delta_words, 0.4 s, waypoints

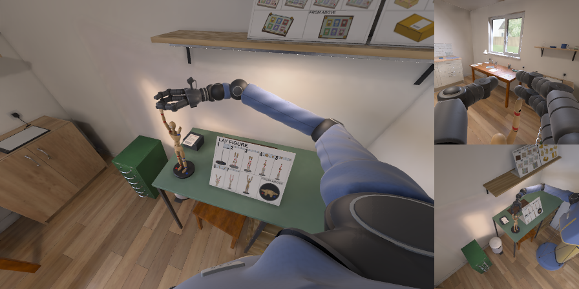R -242 301 571, -94 3 -34, -34 0 94, 30, tips 0 -27 177, 15 25 178, -15 26 179. Base. Head -22 44. Camera 780, 0 69 72, 100 0 0

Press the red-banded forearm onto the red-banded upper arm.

R left 2 down 6 tipaway 0 open 1t500500500i500501500m500500500 B500500500
